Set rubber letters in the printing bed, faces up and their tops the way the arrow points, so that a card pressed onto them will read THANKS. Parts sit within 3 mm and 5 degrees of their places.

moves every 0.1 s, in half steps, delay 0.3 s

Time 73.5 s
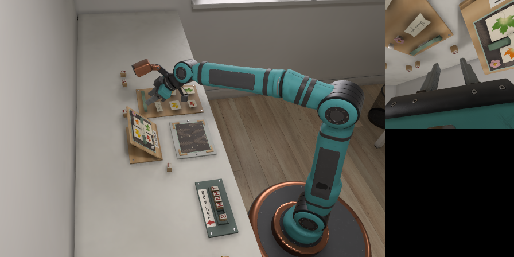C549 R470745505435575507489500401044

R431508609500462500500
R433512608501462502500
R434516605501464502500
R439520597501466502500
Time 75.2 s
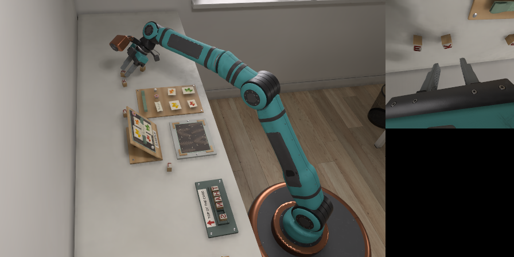C549 R439753552441575471545500411044

hold
hold
hold
R499506498
R499516496
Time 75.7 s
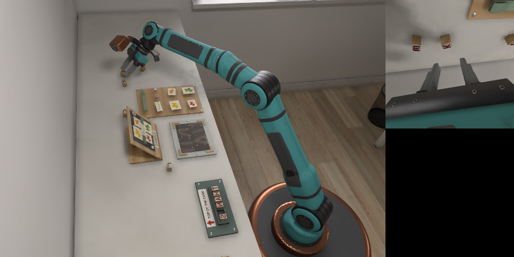C549 R439753552441575471545500411044

R496536495
R493548494
R493554494
R494550496
R497536497
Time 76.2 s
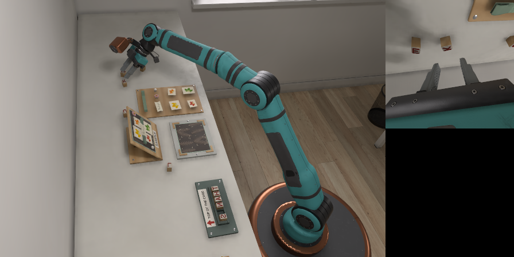C549 R438755552441575470545500411044

R499522498
R501510497
hold
hold
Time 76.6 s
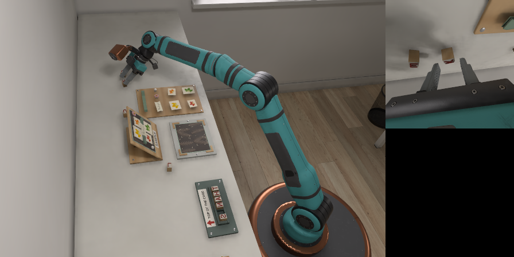C549 R437764551441575471545500411044

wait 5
R502496499
hold
hold
R502496499500500500460
R501496497500500500460
R501496497500500500464
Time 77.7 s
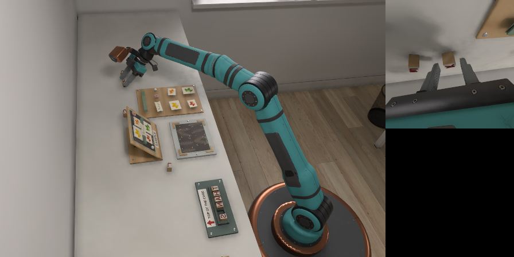C549 R437766551441575471545500411044

hold
R504490499
R504478499
R505456496500502500500
R505430492500506500500
